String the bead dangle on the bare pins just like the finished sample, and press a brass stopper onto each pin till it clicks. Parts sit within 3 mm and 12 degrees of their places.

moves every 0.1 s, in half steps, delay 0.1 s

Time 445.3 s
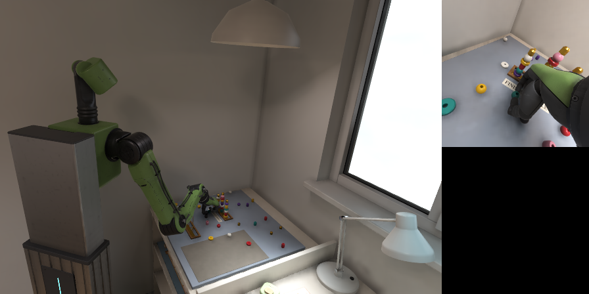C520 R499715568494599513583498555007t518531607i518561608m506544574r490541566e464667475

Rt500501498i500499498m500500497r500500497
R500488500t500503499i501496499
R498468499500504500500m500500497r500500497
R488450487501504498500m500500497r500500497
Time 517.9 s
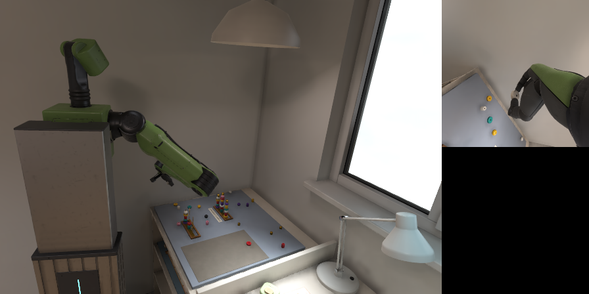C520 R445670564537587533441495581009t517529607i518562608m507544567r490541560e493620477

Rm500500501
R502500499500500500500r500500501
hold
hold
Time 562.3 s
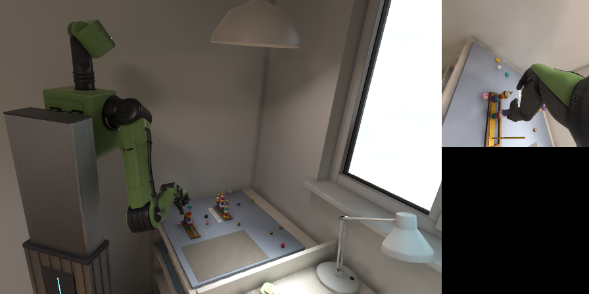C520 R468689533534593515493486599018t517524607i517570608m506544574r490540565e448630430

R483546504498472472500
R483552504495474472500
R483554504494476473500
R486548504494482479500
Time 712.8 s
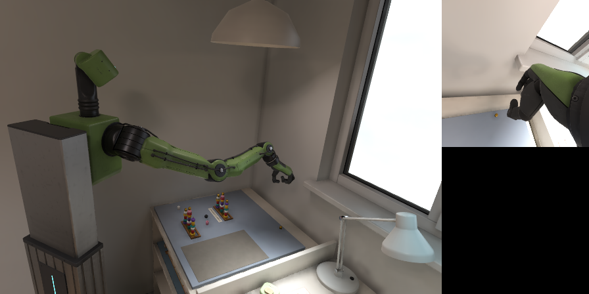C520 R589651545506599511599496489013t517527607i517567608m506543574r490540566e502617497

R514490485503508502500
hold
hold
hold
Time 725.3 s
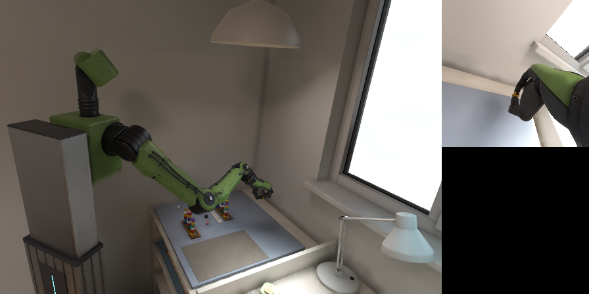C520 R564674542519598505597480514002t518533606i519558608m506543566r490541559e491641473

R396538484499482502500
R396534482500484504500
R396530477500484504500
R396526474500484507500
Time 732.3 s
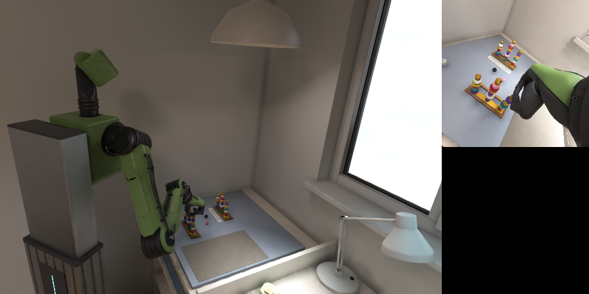C520 R482687517498600507580497559000t517540606i520551608m506543570r490540562e460650425

R503516495500498500500t500503499
R506520494t501506498i501495498m500501499r500500499
R507524493497498501500i501494498m500500497r500501497
R507526493
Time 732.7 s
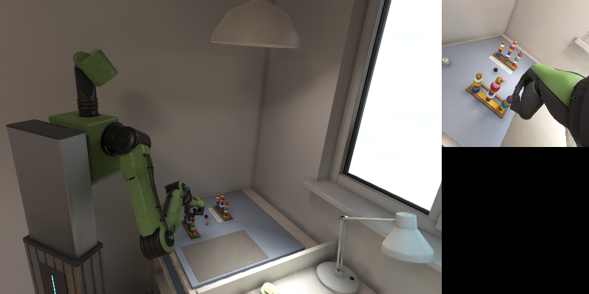C520 R482688517498600508579496561000t517540605i520551606m506544568r490541561e460649424

R507526493m500500497r500501497
R509526494m500501498
hold
hold
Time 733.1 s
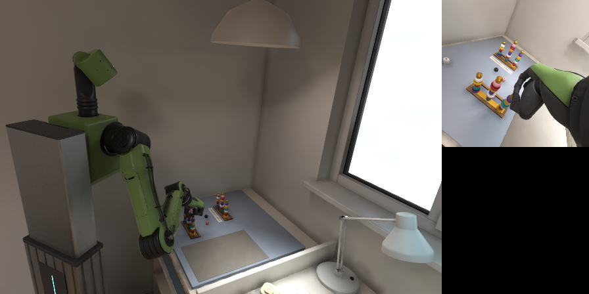C520 R482688517499600509579496562000t518540604i521551605m506544564r490542557e461648423

R507518497m500501499r500501499
R506510499496504502500
R506502502
R504494505497504501500m500500499
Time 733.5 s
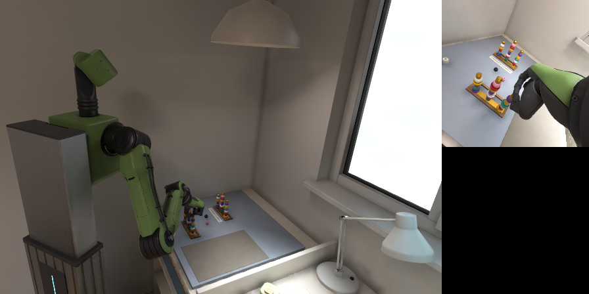C520 R482688517498600508579497561000t518540605i521550606m506545563r490543556e460649424

R501494503
hold
Rt501507497
hold
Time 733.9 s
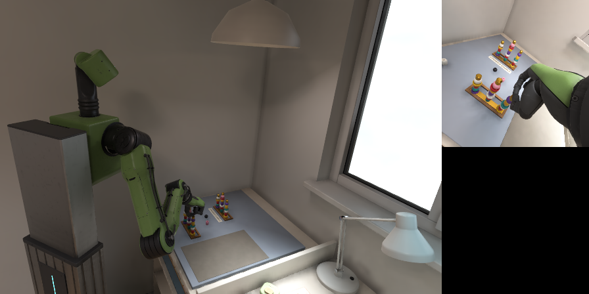C520 R482687517498600507580497560000t518540606i521550608m506545562r490543556e460650425

R502496501t501506497
R502484501500504500500t500499499i499501498m500499503r500499502
R507468500498508499500t498487501i497515500m500498507r500497506
R529456495491510492500t497479501i496525500m500499507r500499507
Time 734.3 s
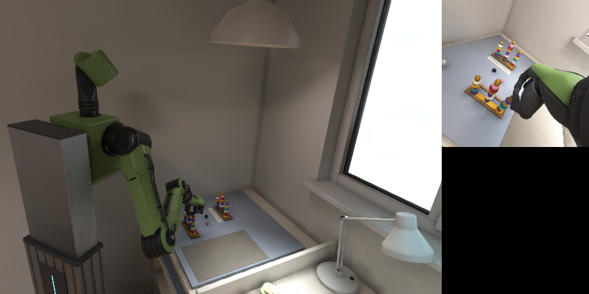C520 R482685517498600507581497558000t517539606i520551607m506545564r490543557e461650425

R556450490484512485500t498480502i496523501m500499508r500499506
R567444488478516482500t500487501m500500506r500499505
R566442485478518482500t500495499
R561440482479522484500i500502500
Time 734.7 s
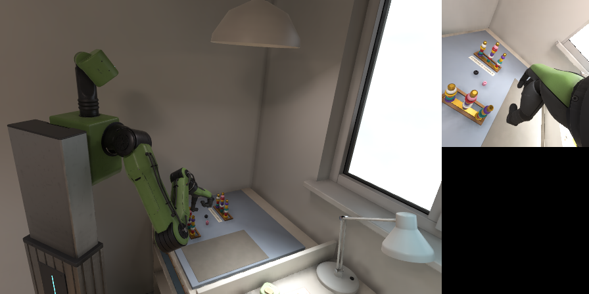C520 R493674515509599495586495550028t516517608i516576608m506543574r490540565e471648432

R556438479479522484500t500500499
R548444480482510484500
R538456484485496483500
R522472488493496489500
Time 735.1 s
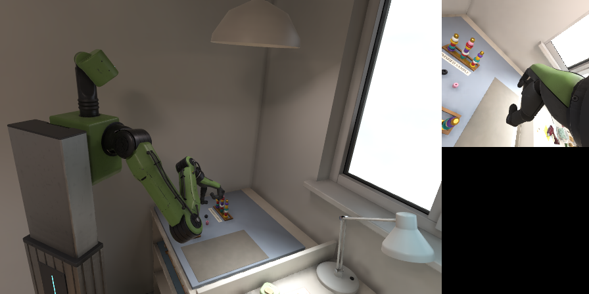C520 R504663511519596481590490542029t516517607i516578608m506543574r490540566e481645440

R505486492503502495500
R498496496506504499500
hold
R500500500
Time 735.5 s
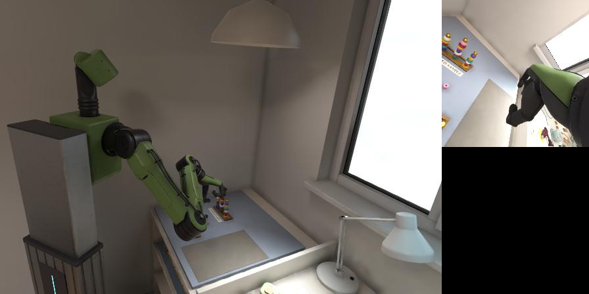C520 R506660509523595481590487542029t516517607i516578608m506543574r490540566e485641439

hold
hold
hold
hold
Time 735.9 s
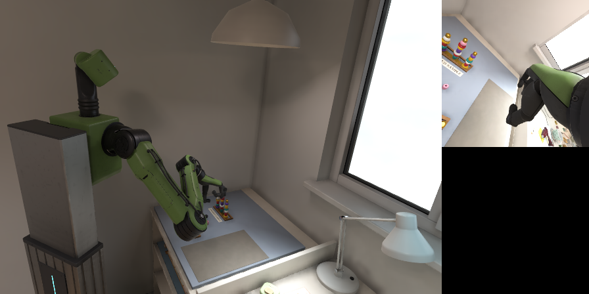C520 R506660509523595481590487542029t516517607i516578608m506543574r490540566e485640439

hold
hold
hold
hold
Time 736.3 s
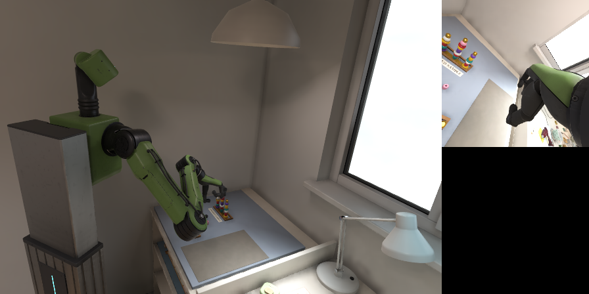C520 R506660509523595481590487542029t516517607i516578608m506543574r490540566e485641439

done
